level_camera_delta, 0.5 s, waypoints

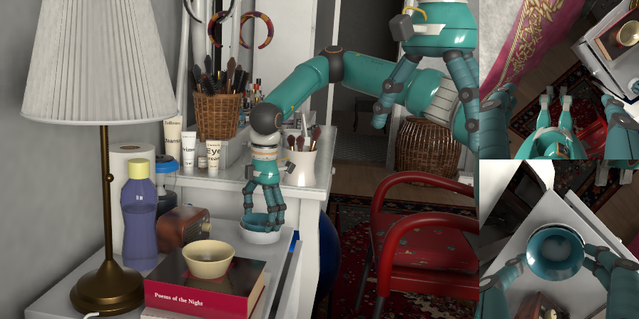R 63 388 995, 0 100 0, 52 0 -85, 82, tips 0 -56 145, 12 44 147, -12 41 147. L 236 92 565, 0 100 0, -53 0 85, 126, tips 0 75 145, 12 -74 147, -12 -74 147. Camera 1094, 1 24 97, 100 -3 0

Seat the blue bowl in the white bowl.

R500500500500500500517t500497501i500511500m500514500
